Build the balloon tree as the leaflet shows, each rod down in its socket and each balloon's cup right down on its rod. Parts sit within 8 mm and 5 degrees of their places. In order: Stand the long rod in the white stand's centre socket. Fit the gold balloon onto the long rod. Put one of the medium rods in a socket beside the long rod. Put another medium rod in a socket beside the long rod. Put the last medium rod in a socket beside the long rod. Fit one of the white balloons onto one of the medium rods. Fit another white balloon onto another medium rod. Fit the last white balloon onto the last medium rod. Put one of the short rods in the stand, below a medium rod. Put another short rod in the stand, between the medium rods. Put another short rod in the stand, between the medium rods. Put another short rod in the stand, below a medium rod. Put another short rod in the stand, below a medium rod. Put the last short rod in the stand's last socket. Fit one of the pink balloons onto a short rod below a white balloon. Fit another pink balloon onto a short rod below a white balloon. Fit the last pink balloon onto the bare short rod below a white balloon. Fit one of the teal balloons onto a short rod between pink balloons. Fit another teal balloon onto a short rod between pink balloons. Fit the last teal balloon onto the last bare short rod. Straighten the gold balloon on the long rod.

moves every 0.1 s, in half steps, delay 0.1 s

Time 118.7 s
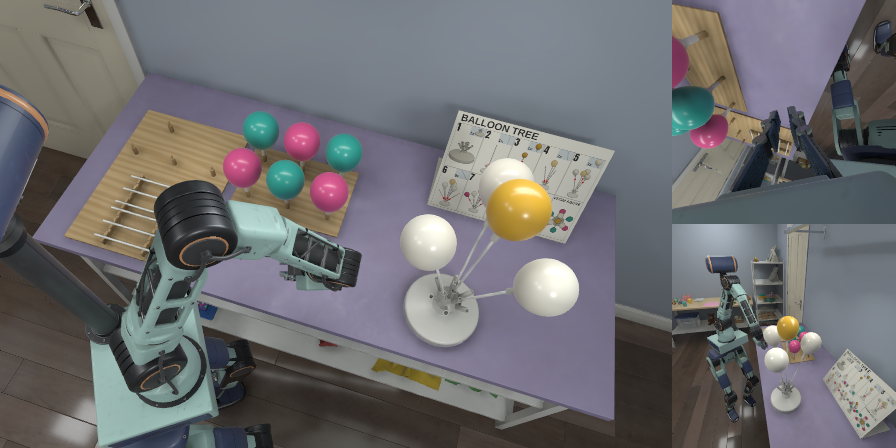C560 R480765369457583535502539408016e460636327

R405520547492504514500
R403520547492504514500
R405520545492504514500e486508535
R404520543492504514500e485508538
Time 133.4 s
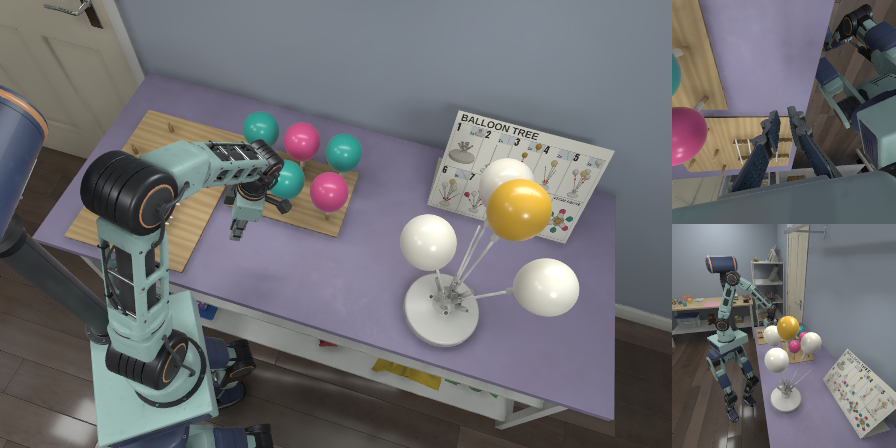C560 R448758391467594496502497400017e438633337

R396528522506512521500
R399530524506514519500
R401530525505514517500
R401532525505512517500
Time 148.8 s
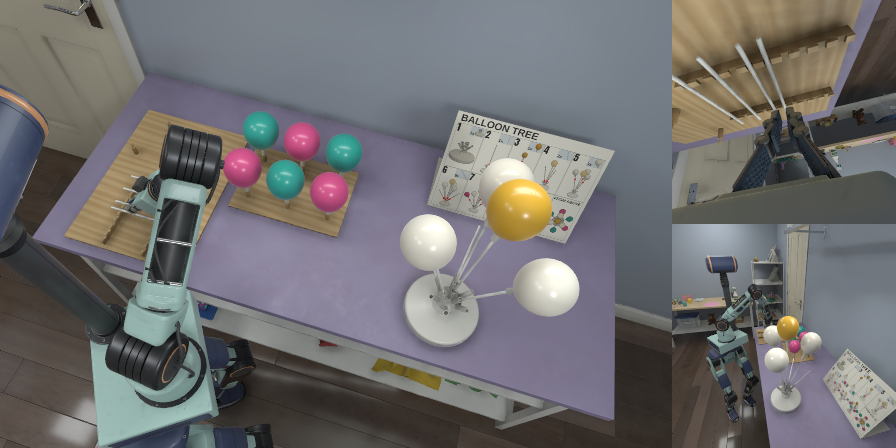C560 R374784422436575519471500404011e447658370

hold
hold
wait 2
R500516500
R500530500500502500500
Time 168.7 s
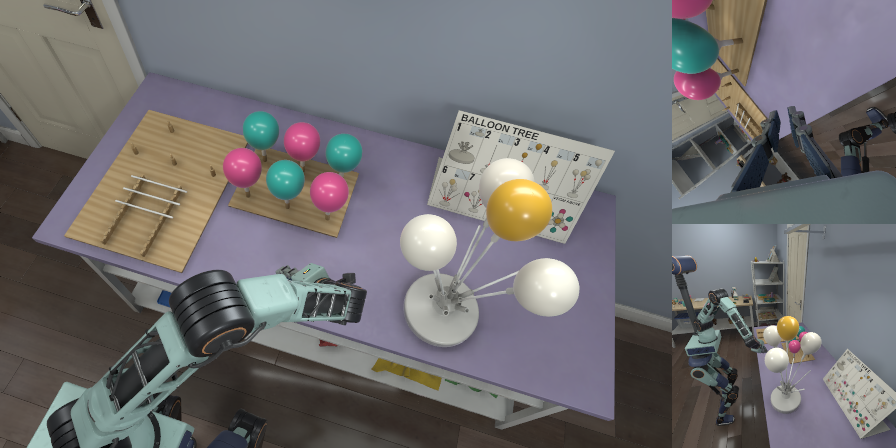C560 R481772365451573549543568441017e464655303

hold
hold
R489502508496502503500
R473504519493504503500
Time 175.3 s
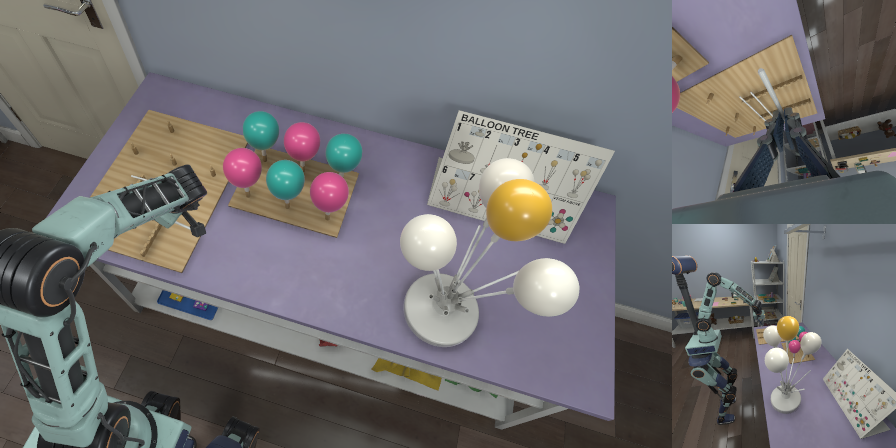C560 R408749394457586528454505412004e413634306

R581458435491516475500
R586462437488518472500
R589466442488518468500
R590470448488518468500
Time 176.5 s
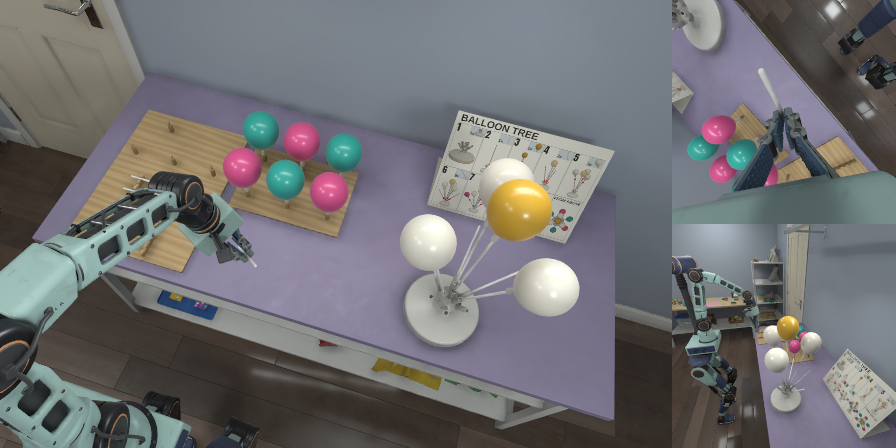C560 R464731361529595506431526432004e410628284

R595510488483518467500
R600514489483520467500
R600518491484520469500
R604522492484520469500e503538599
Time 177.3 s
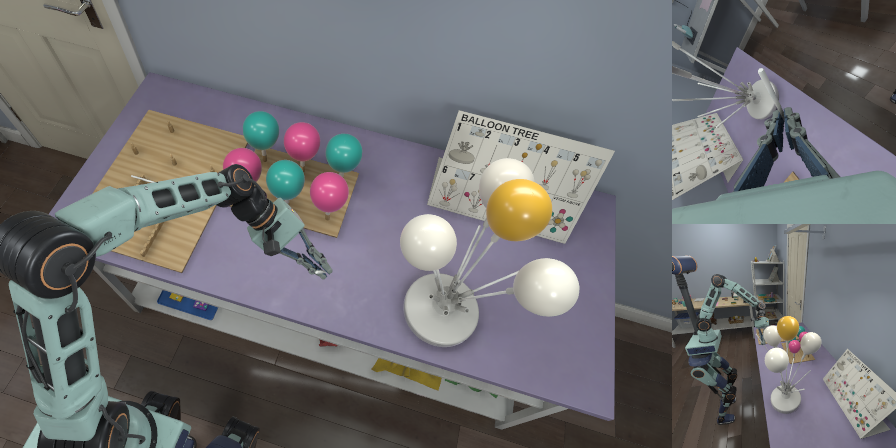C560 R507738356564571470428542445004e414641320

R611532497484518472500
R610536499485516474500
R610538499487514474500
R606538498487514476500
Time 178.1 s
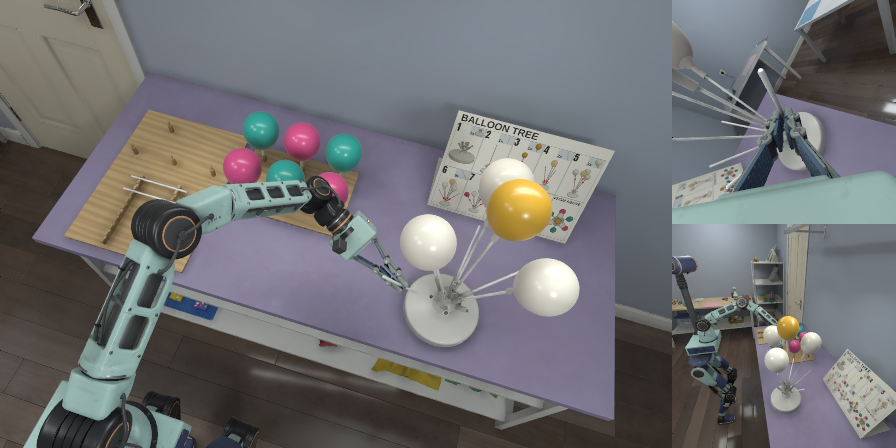C560 R550752354571538442431555453004e437683350

R516506501
hold
hold
hold
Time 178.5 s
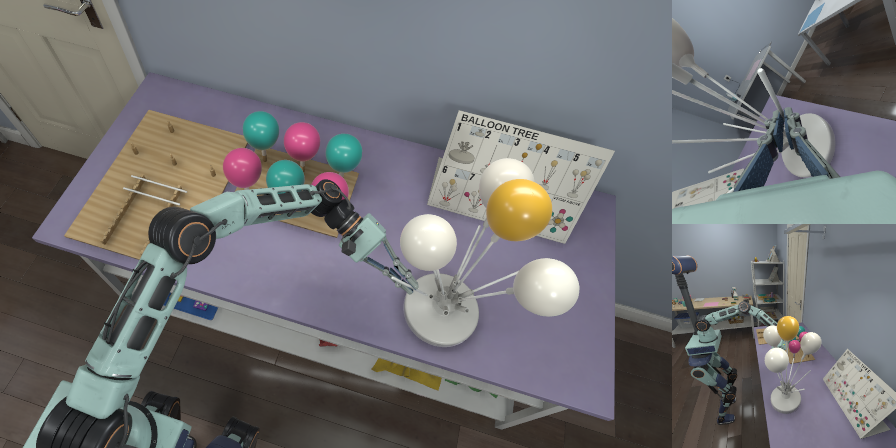C560 R554753354572535440433557452004e440689350

hold
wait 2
R504504501500502498500
R511506502
R512510500500502498500
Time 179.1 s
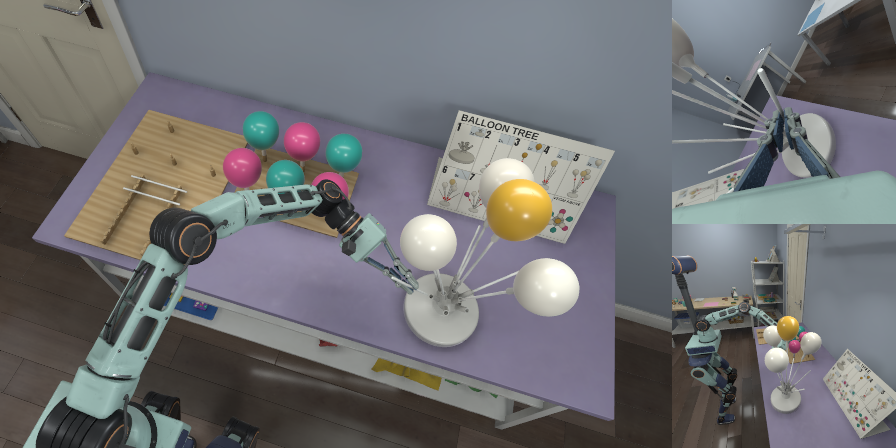C560 R555754354572535440433557453004e440689351

R512510500
R511512502
R511514502
R515518503
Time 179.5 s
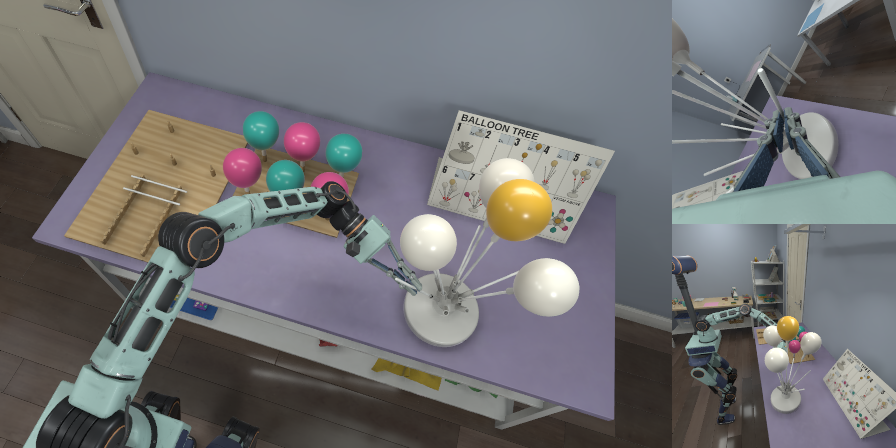C560 R557756354572534439433557453004e443693351

R519522502
R519524502
R517524503
R515520501
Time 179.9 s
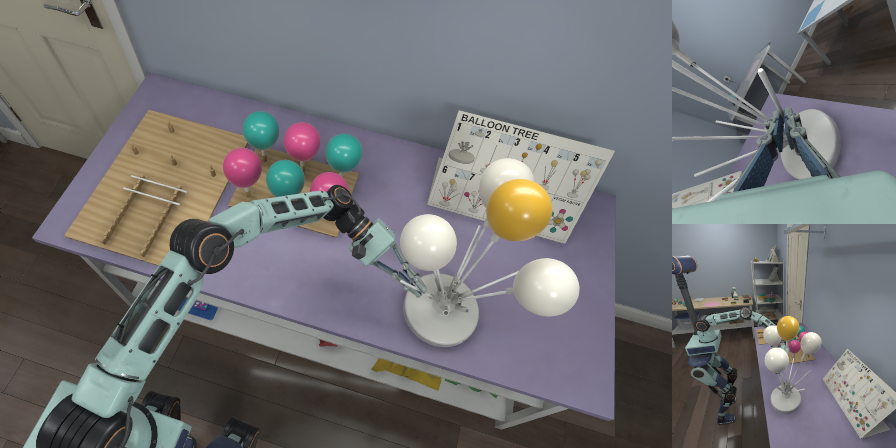C560 R561761355572534439433557453004e447699350

R511514502
R506506501
hold
hold
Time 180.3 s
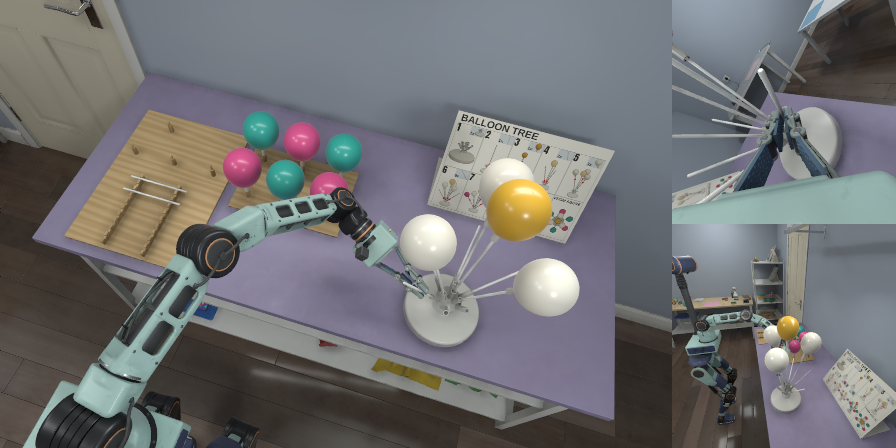C560 R563763355572534439433557453004e449703350

R502504500500500500511
hold
R502502500
hold
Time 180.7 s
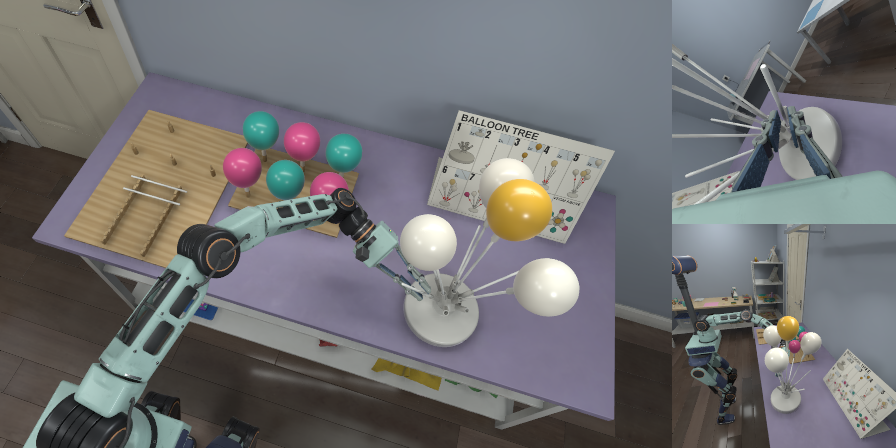C560 R563764355572534439433557453017e449703350

R495496505
R486492513
R474488521
R463484530
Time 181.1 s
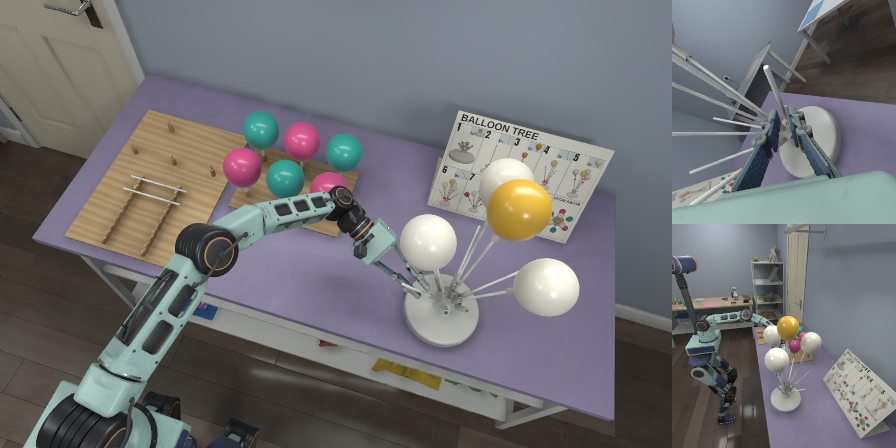C560 R561763357572534439433558453017e448702350

R448478538501498504500
R435470545502498508500
R420466550505496513500
R409468548506492521500
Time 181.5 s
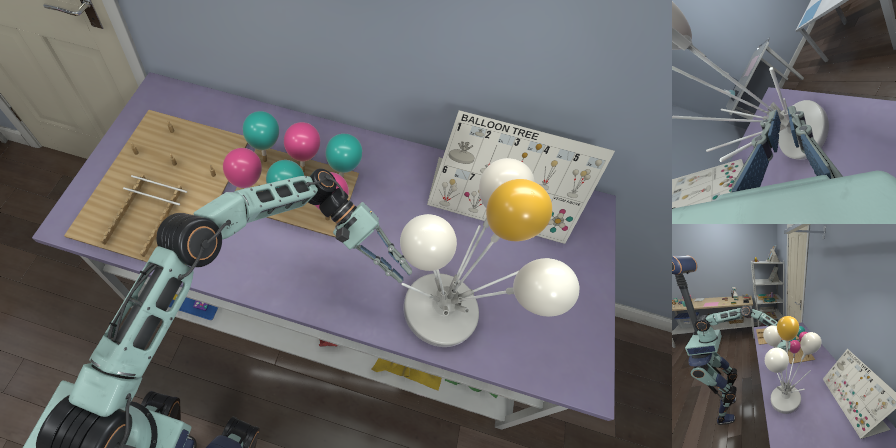C560 R549757366571538441432555453017e441697352

R405468545507490527500e456414484
R402470541510490531500e464412474
R402476539511488535500e472418469
R403482537511488537500
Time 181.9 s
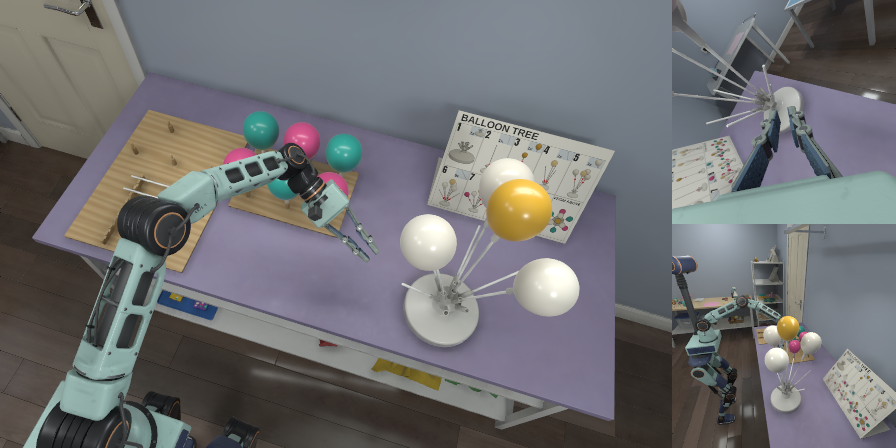C560 R528751376567555450426544450017e431679350

R405484537511488537500
R409488534511488537500
R409492534511486537500
R409496534511486535500
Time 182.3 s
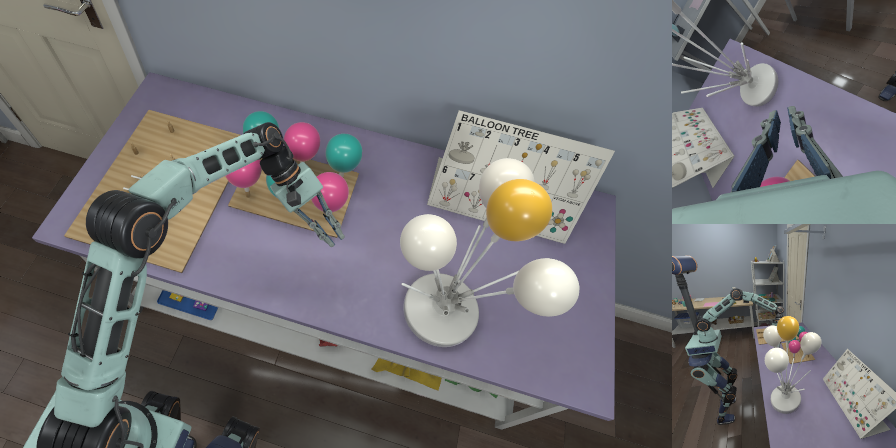C560 R508748383554575462421528445017e426664342

R409502536511486535500
R408506538511486537500
R408508538511486535500
R404512541513484536500
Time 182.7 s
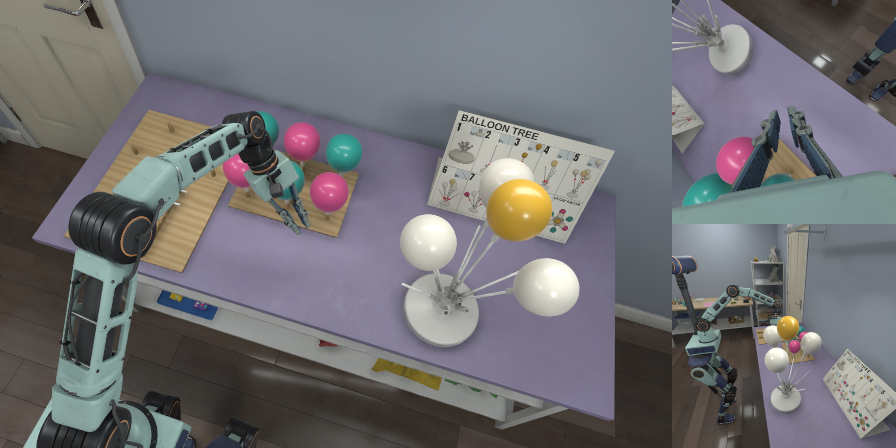C560 R487748391537589474423513438017e424657336

R402516543513484536500
R404518543513484534500e514492489
R402524543515484534500e517496493
R402526543515484534500e514500497
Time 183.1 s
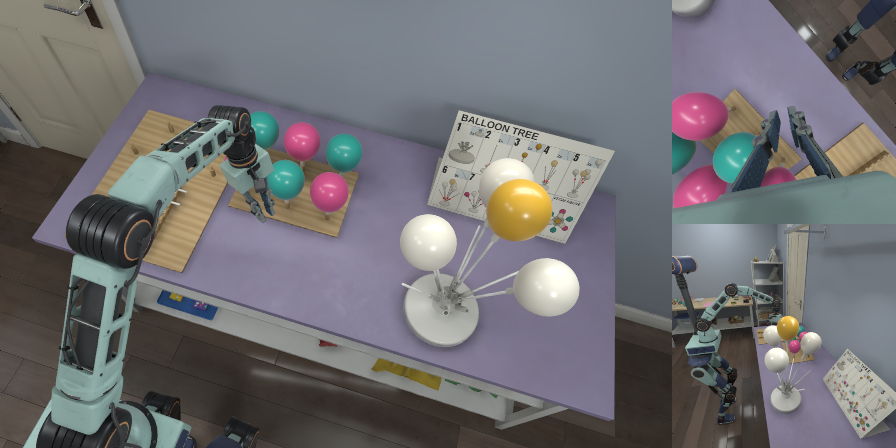C560 R466752401515598486430501429017e426654333

R401528546514484532500e513506502
R403530545514484532500
R403534545514484532500
R405534545516486531500
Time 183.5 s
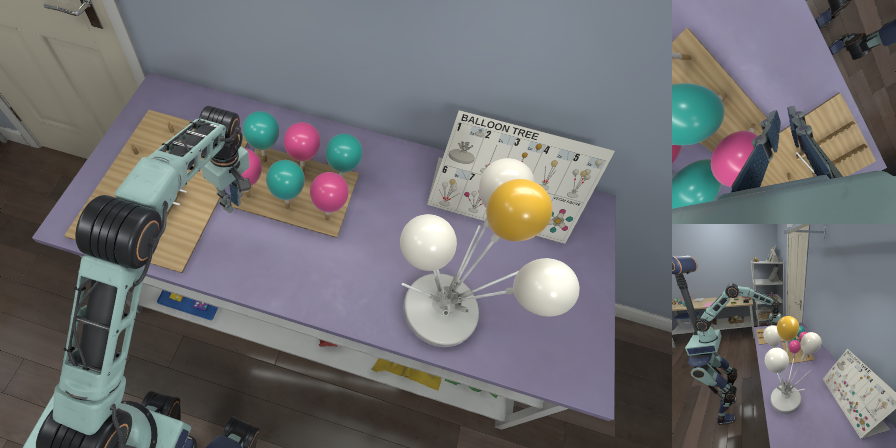C560 R444758411493600497440493420017e428655334

R401536546516486531500
R402536543516486530500
R402538543517486527500
R404538543517486527500
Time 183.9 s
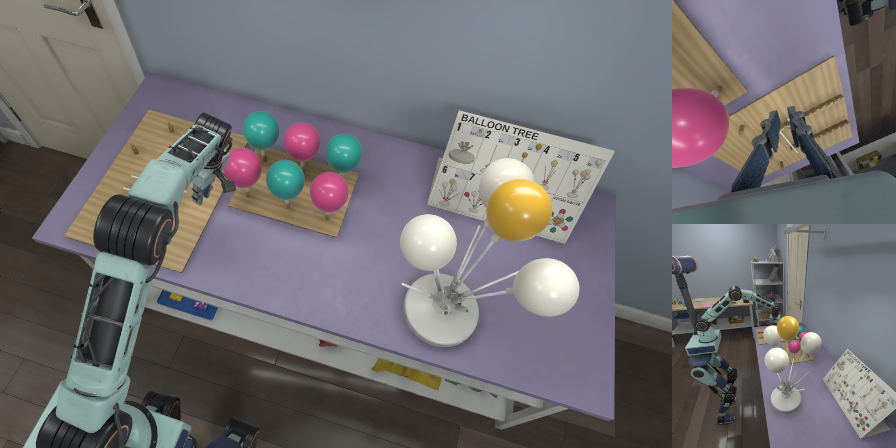C560 R423766420471596506451490413017e431660337

R404540543517486527500
R406542543517488527500e525550526
R408542540517488525500e523554526
R408542538519488523500e517558527
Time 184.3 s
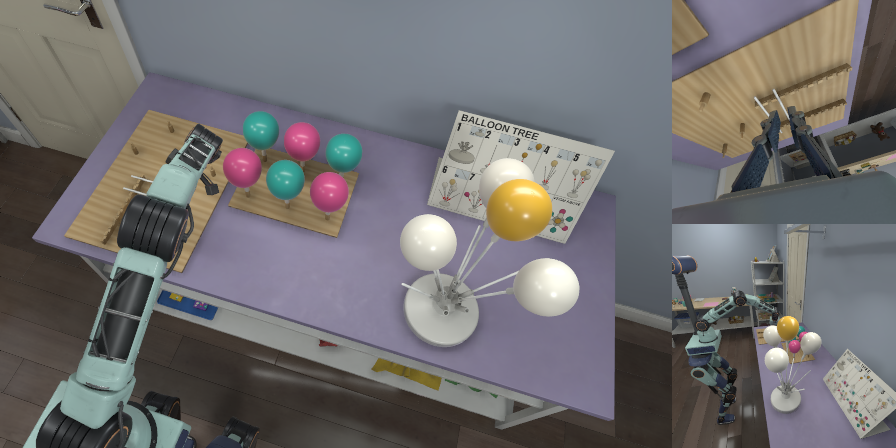C560 R401775430452587513462493408017e434669343

R413540535516490521500
R426534531514494518500
R445528523513496514500
R464518515508498509500
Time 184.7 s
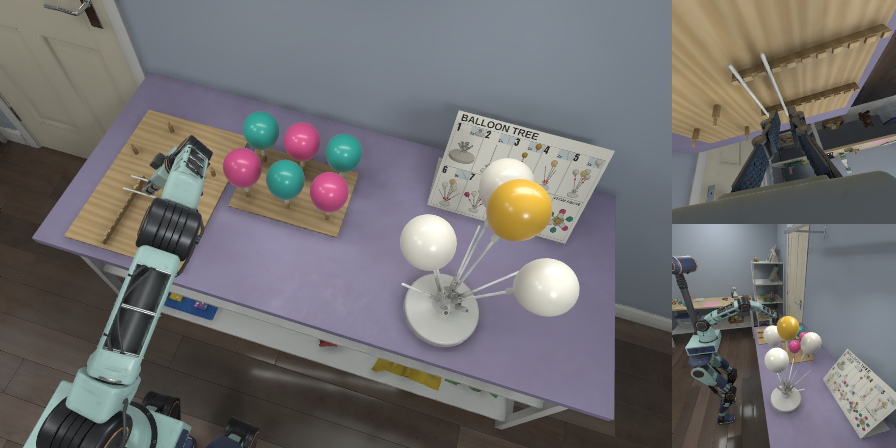C560 R383783437439577518470498405017e436682349

R483510507505498505500
hold
hold
hold
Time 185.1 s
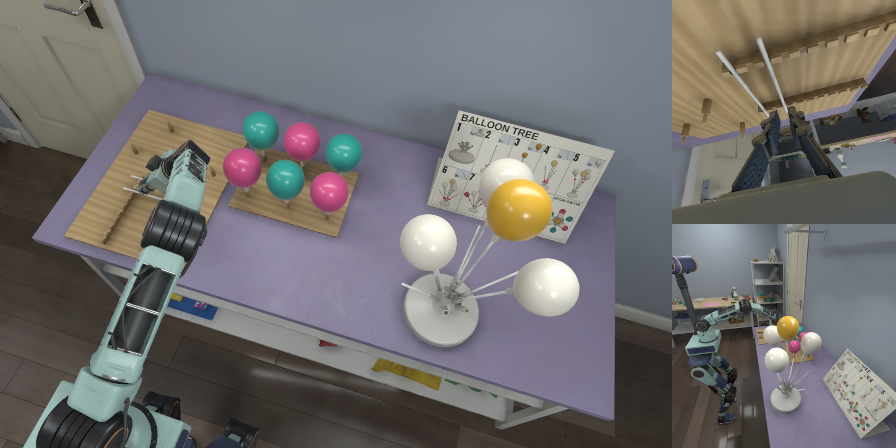C560 R380785438436574520471500404017e437686351

hold
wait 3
R498516500
R498530500498502498500
R500540502
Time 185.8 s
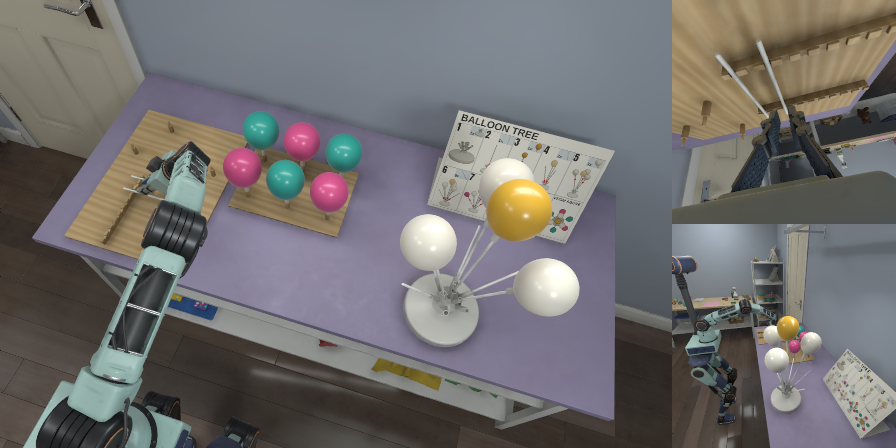C560 R380787438436574519471500404017e437687351

R500540502
R500536500
R500526500
R500514500
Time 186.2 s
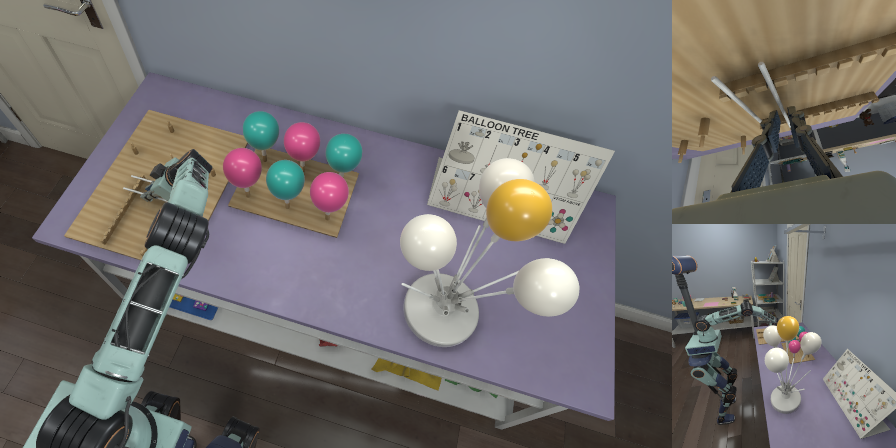C560 R380795438437575519470499405017e436692353

R500506500
hold
R500500500500500500483
hold
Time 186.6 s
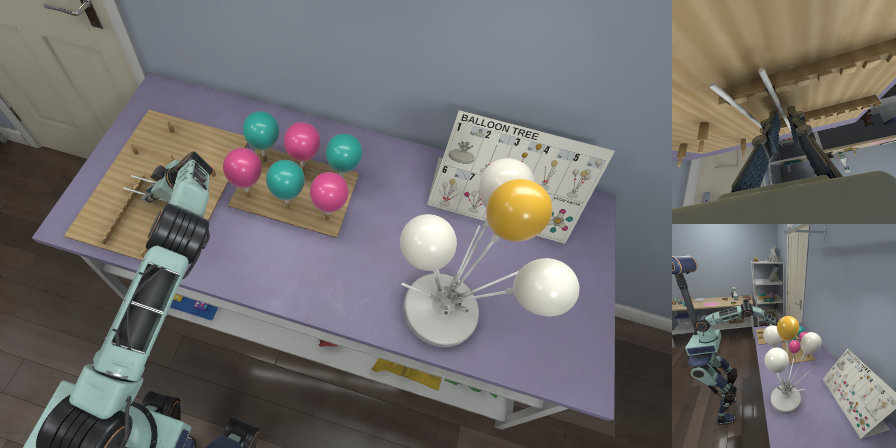C560 R380796438437575519470499405017e436694353

hold
hold
hold
hold
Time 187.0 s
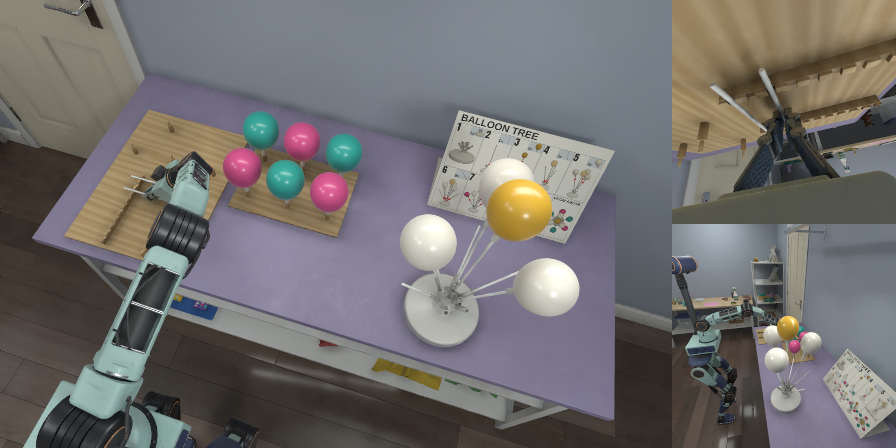C560 R380796438437575519470499405005e436694353

R500498500
R500486500
R504472497
R518458488499498496500
R538450476498498492500
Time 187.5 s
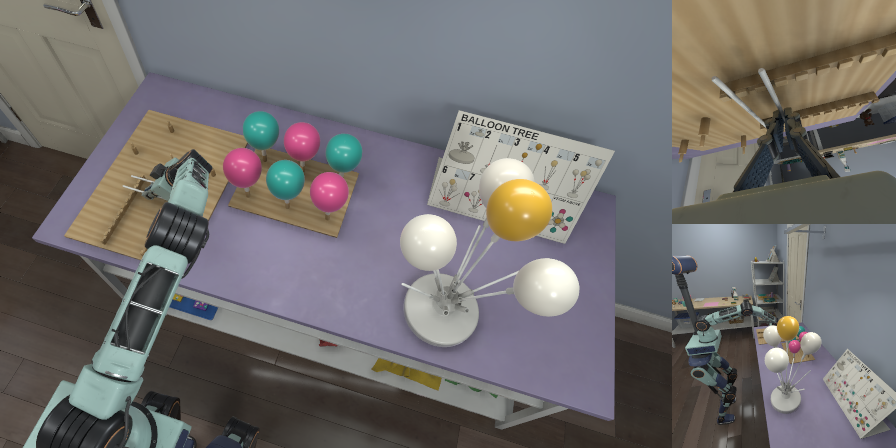C560 R380793438437575520470500405004e436691353

R565446465498498488500
R581452454497496486500
R586460449497496484500
R587464446497496484500e522442455
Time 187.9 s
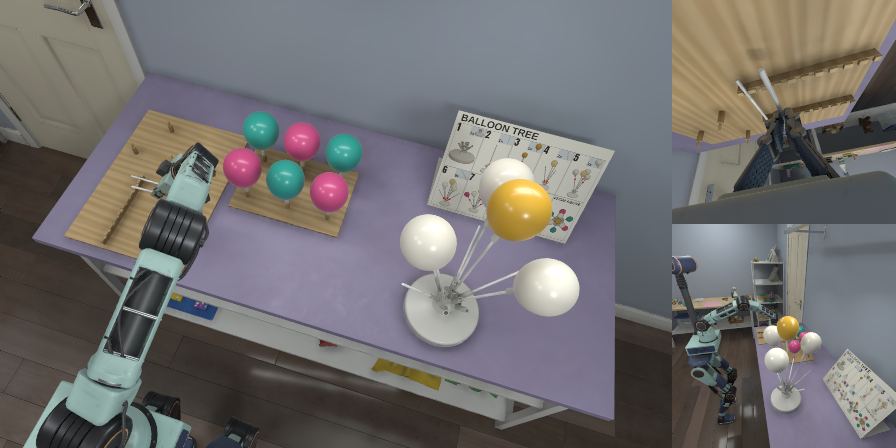C560 R392782431443580518471501404004e440677345

R590466448497496484500
R594470447499496484500
R589474446499496484500
R589472444499496484500
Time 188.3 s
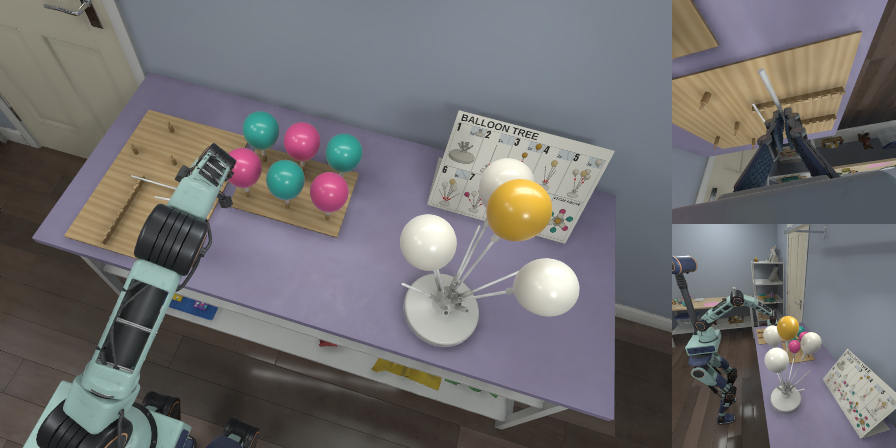C560 R412775420452586517474504404004e444665335

R589472444499496486500
R589474444499498486500
R589476442499498486500
R588476440501498485500
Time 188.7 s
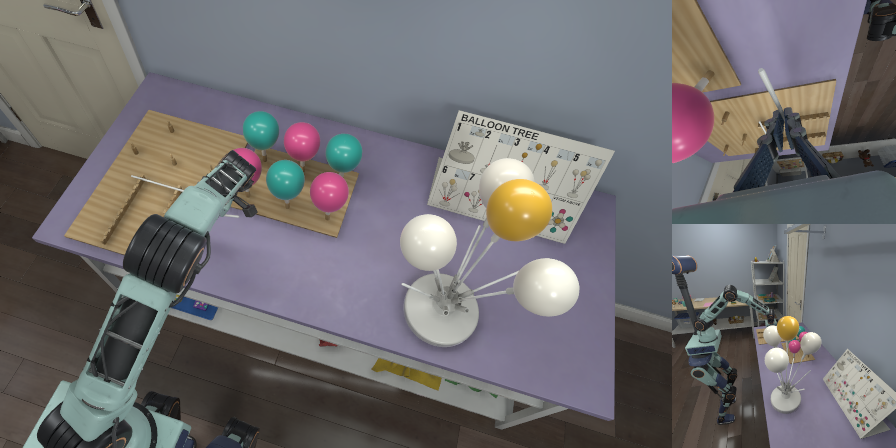C560 R431769407461591517476507403004e446655324

R586476441502498487500e511470449
R588476440502498487500e511474449
R586476441502498487500
R586476439504498489500
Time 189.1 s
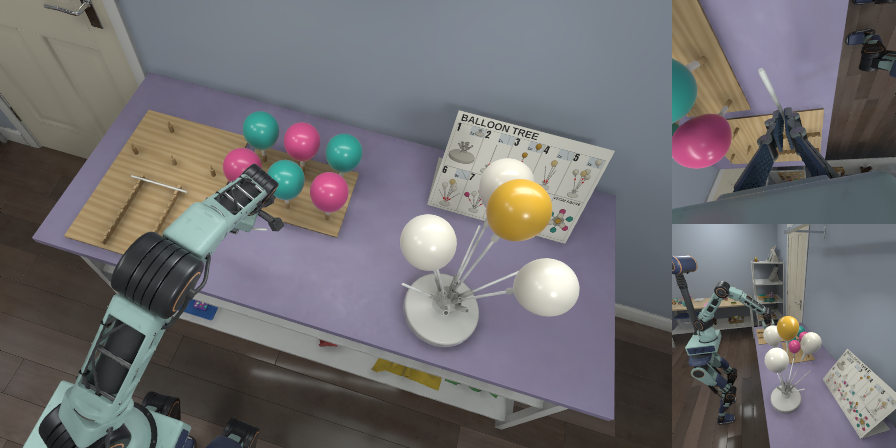C560 R451763394471594518478512403004e447648313

R586478439504498489500
R586480439504498489500
R584480439504498489500
R588480438506498489500
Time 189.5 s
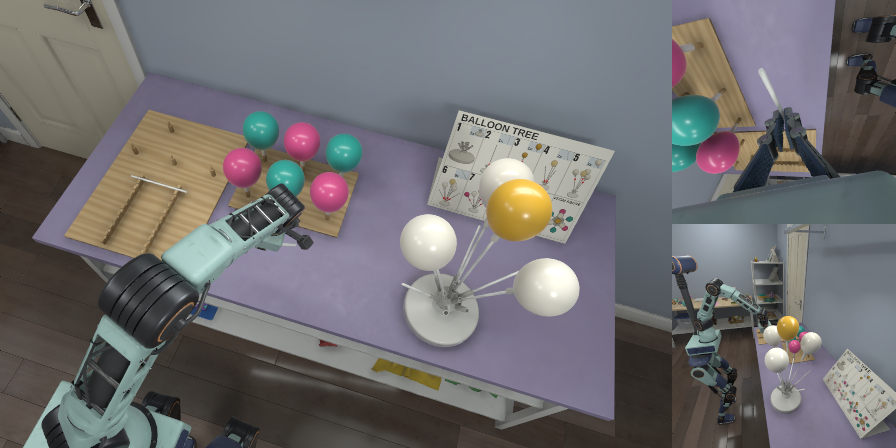C560 R470758380478595521481517403004e448643302

R588480440506498489500
R590482440506498491500e514494457
R588484440508500490500
R592486439510500488500
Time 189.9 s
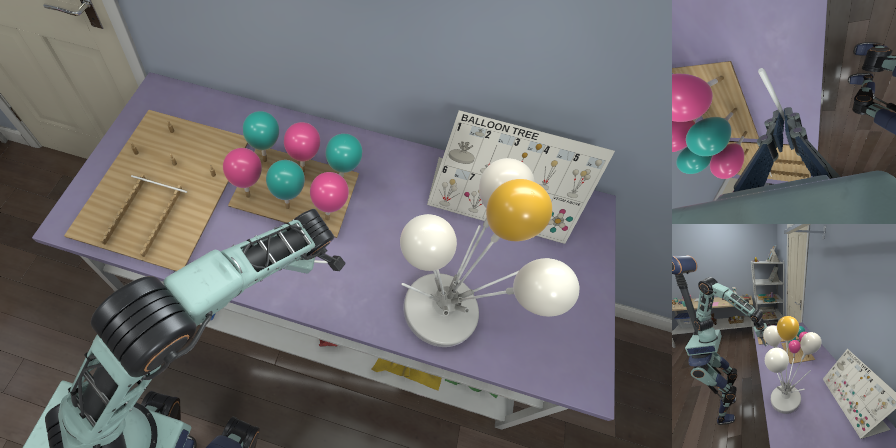C560 R489754367485596526484523404004e449640293

R591488444508498486500
R592488448508498486500
R596490447510500488500
R596492449510500486500
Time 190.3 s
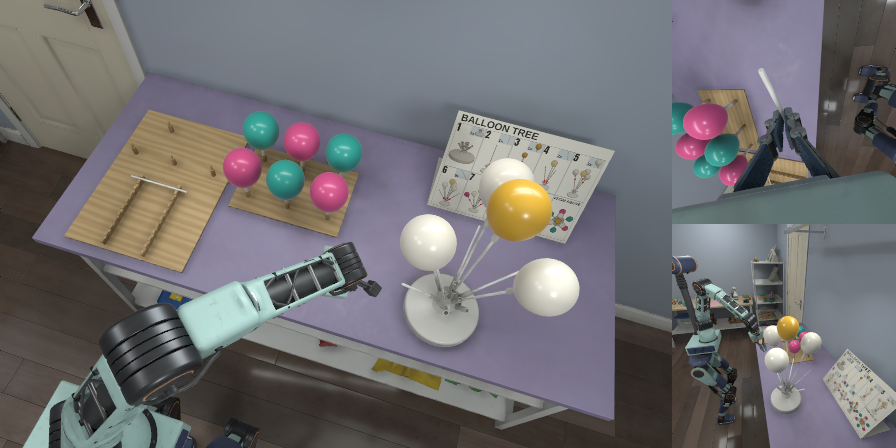C560 R506751355493595531487530405004e453641285

R598494450509500484500
R599496454511500484500e536520463
R602498458511500484500e539526462
R604498459511500482500
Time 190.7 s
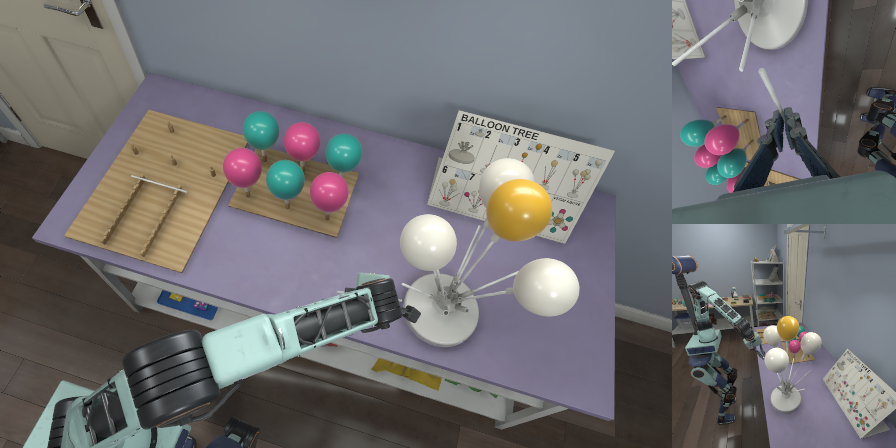C560 R530749343503592539492539408004e459644278

R603498466511500482500
R604500468511500482500
R606502471510502480500
R606504478510502478500
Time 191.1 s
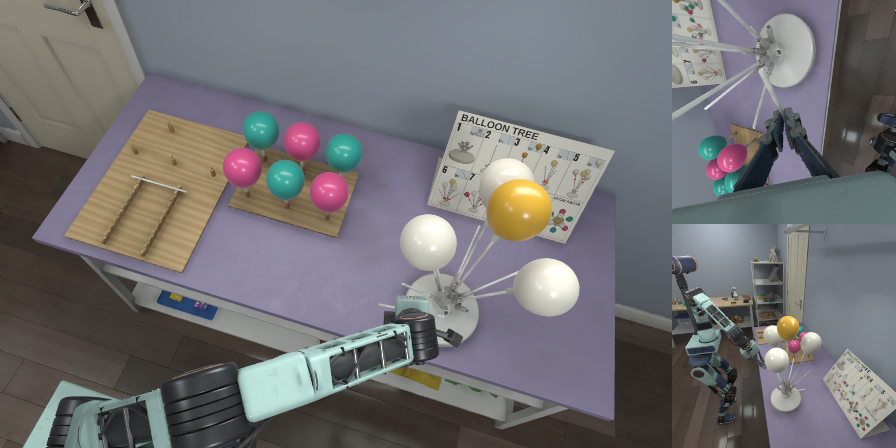C560 R553749335514588546498547412004e469652272

R609504483510502478500
R611504487510502478500
R609504493510502476500
R604504498510502476500
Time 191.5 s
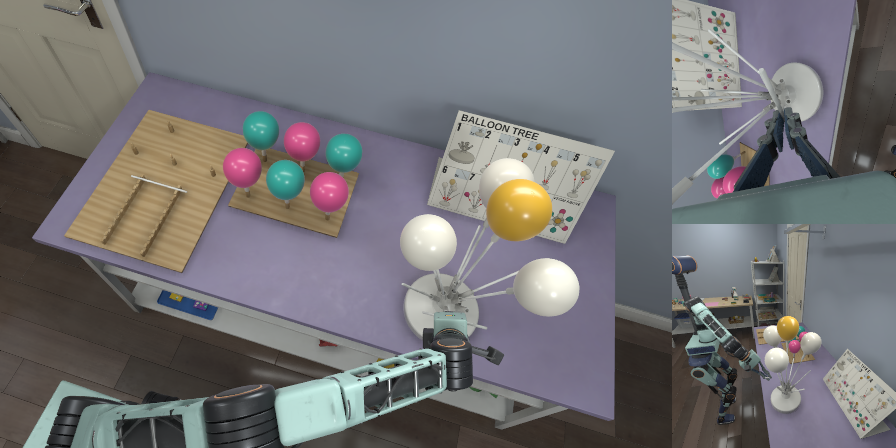C560 R577750331527581552505553415004e479663268

R592504503508502478500
R576506506506504480500
R553502508505504485500
R532500508504502491500
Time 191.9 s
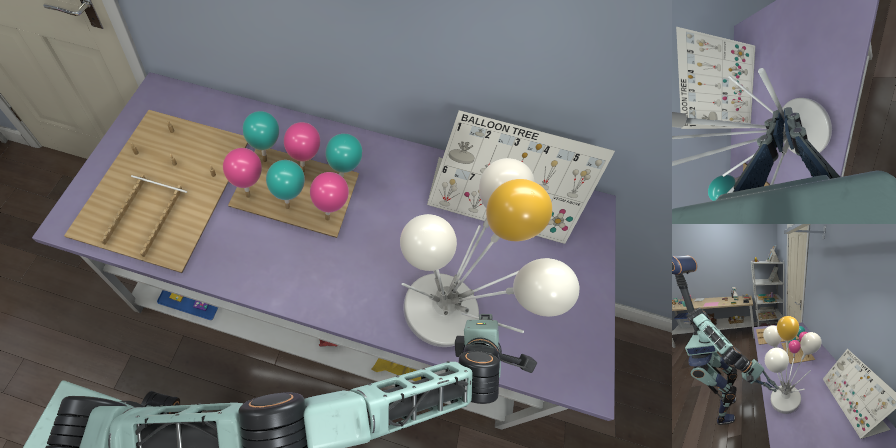C560 R597752330539573556512556418004e487677268

R513500506501500496500
R503500504
hold
hold
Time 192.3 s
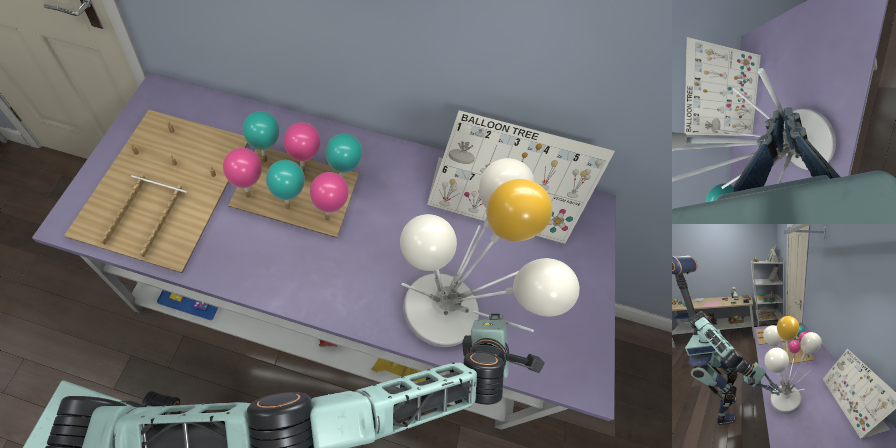C560 R601752331543570557514557419004e489680269

hold
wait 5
R496506503
R493514505
R491518508
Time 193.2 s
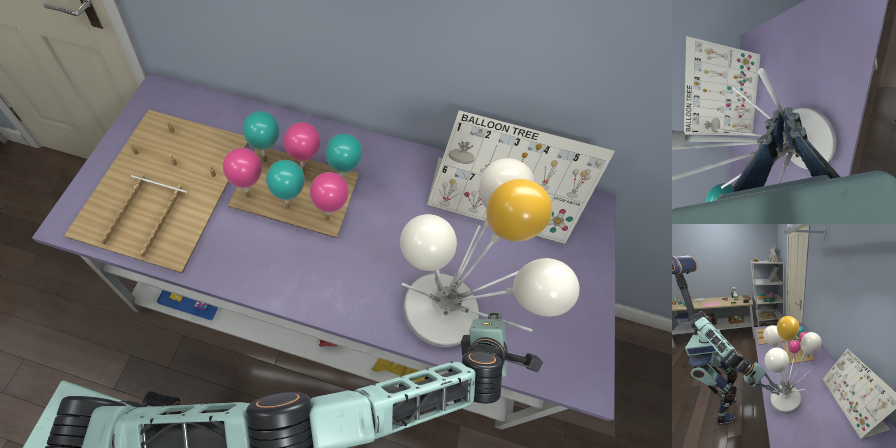C560 R600753332543570557514557419004e489680269

R492518510
R492518510
R492518510
R492518512
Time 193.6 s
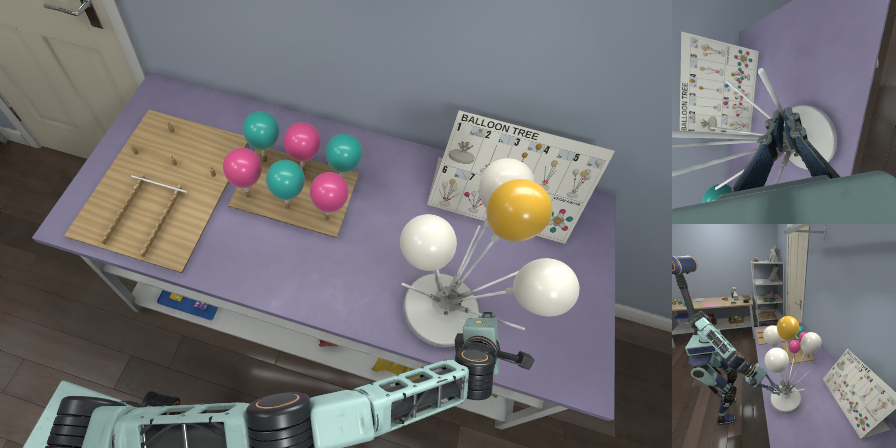C560 R598757334543570557514557419004e489680269

R489522514
R489524516
R490522514
R492518510
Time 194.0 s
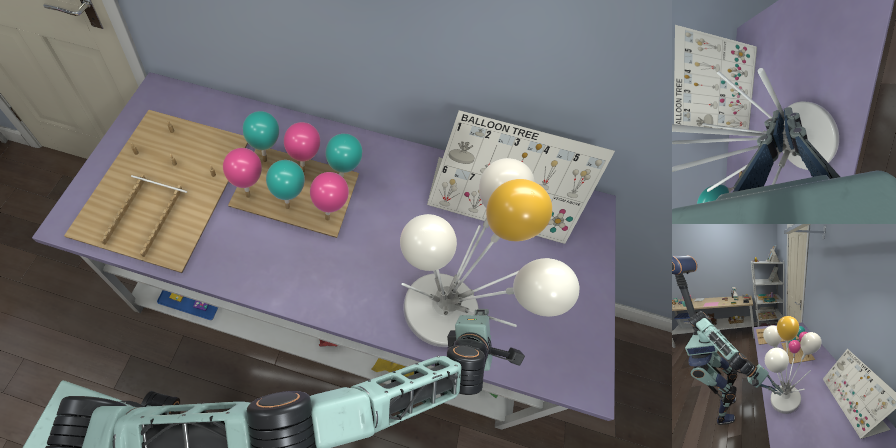C560 R596761337543570557514557419004e489680269

R494516509
R497508505
hold
hold
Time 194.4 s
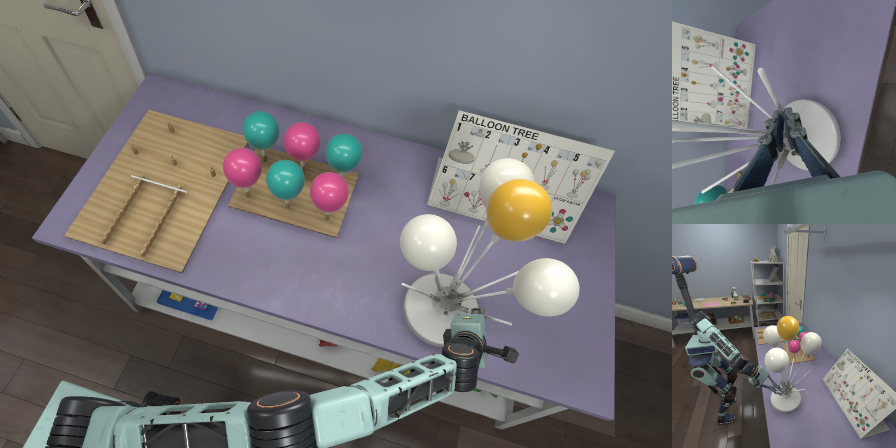C560 R595763338543570557514557419004e489681269

R498504502500498500511
hold
hold
hold
R497494494
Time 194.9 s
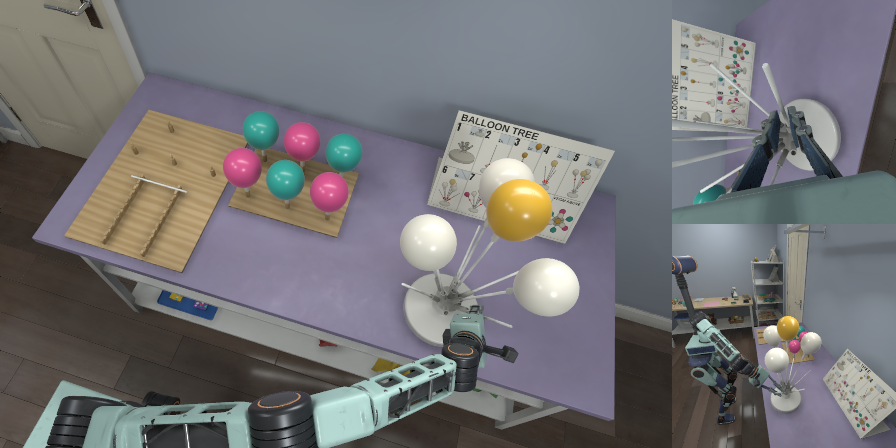C560 R595764339543570557515557419017e489681269

R491484487
R484474479
R475468474498500502500
R455480476497502507500
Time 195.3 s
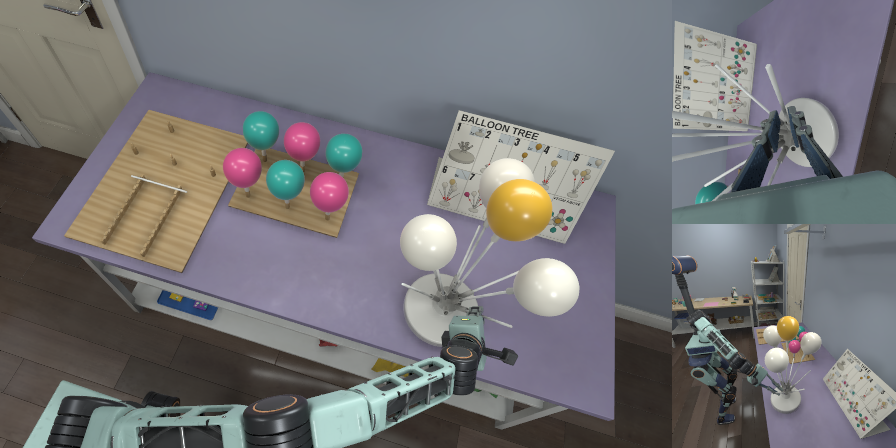C560 R593761336543570557515557419017e487677267

R427504492494502511500
R407524506491500516500e467450500
R397534516490500520500
R396540522490500522500
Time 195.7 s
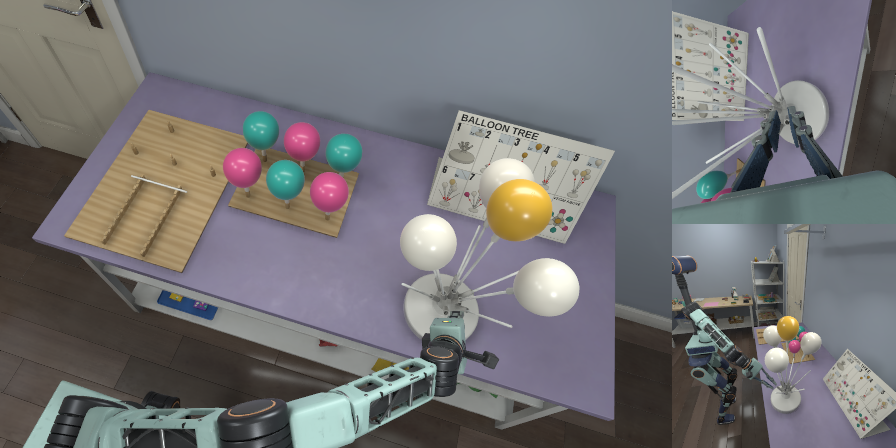C560 R579760334538575554510554417017e481666265

R397540528492500522500
R398540532492500520500
R401536533490500520500
R399534538490500520500
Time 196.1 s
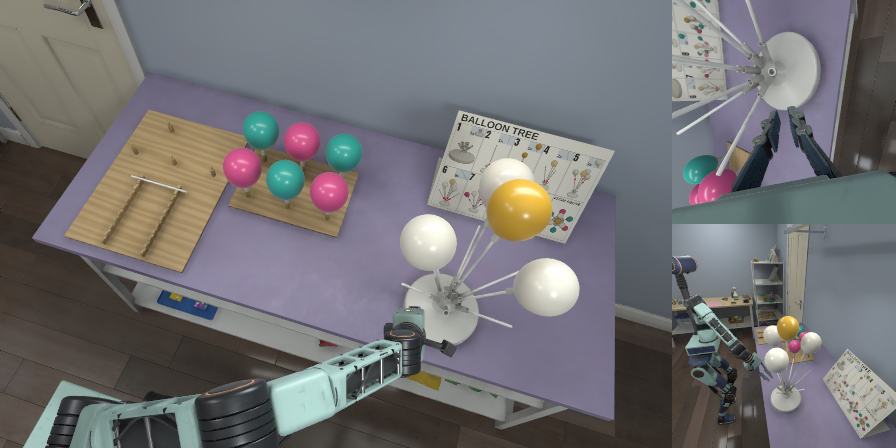C560 R556769339527583549502550413017e475658270

R398532542492500520500
R401530546494500520500
R402526550494500520500
R403522555494498520500
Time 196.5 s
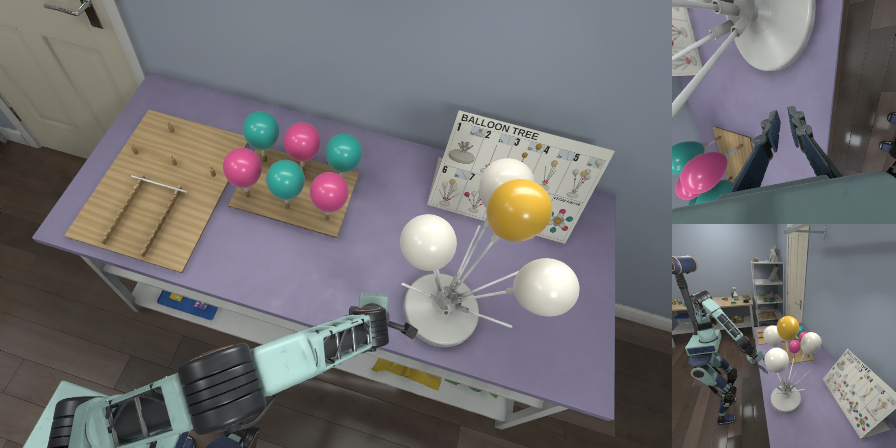C560 R534776348515589543494545411017e471654280

R405520557493498518500
R404516559495500517500
R407512559497500517500
R406512561497498517500
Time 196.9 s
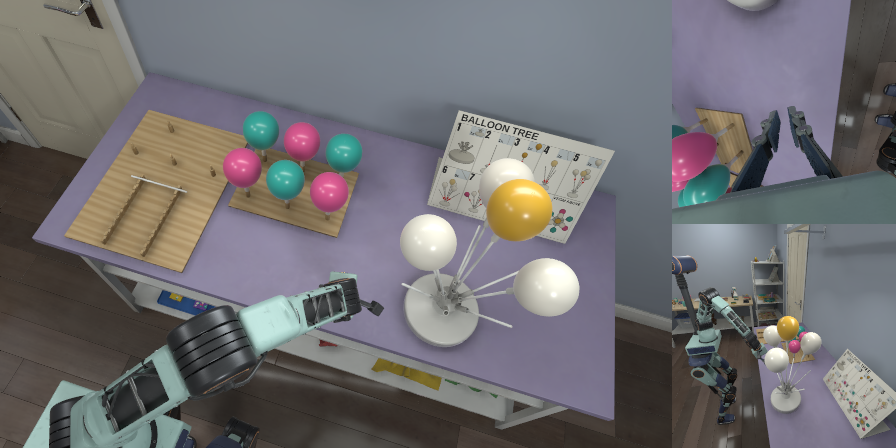C560 R513780360503592540489540409017e466652291

R408510563495498515500
R407508565495500515500
R409506565497500517500
R409504565497500517500
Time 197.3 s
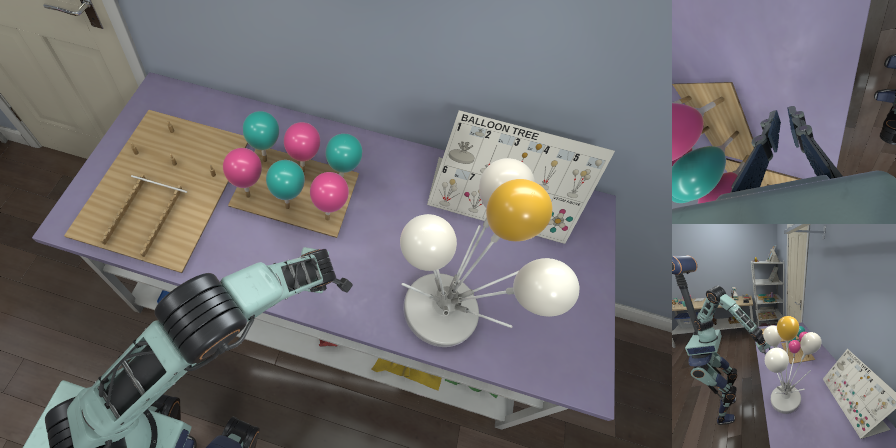C560 R493782374492593536485535408017e461652302

R411502564497500515500
R405502565497500515500e485512540
R407502565497500515500e487514537
R410502562497500515500e482514542
